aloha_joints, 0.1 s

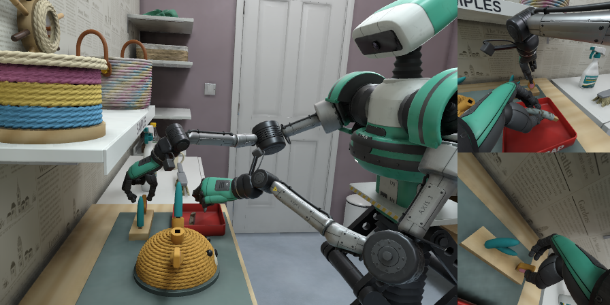R joints 64 19 -53 61 19 -72 28, 684 -195 93, 0 -31 -95, 100 0 0, 29, tips 15 25 125, 23 69 125, 7 69 125, -10 40 66, -22 39 59. L joints 28 9 -52 100 -2 -44 75, 494 -158 102, 21 -69 -69, -96 -2 -27, 7, tips 15 -34 124, 24 -55 125, 6 -57 125, -10 -43 56, -22 -41 51. Torso joints 292. Base. Camera 560 782 443, -13 -97 -21, -99 12 5
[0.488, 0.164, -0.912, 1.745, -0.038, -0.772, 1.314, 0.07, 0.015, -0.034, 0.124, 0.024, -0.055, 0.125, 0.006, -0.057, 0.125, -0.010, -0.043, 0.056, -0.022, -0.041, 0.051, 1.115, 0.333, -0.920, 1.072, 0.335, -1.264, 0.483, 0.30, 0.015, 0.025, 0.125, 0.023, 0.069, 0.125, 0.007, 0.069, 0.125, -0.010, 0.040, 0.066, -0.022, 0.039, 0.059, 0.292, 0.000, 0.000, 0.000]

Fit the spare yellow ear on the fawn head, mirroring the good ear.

[0.486, 0.165, -0.911, 1.747, -0.040, -0.772, 1.314, 0.00, 0.015, -0.042, 0.122, 0.023, -0.051, 0.125, 0.006, -0.052, 0.123, -0.011, -0.042, 0.056, -0.021, -0.041, 0.052, 1.111, 0.336, -0.919, 1.076, 0.334, -1.258, 0.486, 0.30, 0.015, 0.025, 0.125, 0.023, 0.069, 0.125, 0.007, 0.069, 0.125, -0.010, 0.040, 0.065, -0.021, 0.039, 0.059, 0.292, 0.000, 0.000, 0.000]
